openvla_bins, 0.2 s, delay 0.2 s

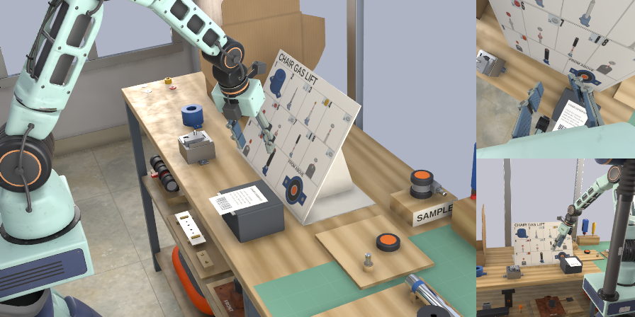R 39 -38 1585, 25 64 73, 89 15 -43, 64. Base. Camera 1668, -8 -87 -48

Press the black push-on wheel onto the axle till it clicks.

152 143 102 130 148 139 117 128 128 128
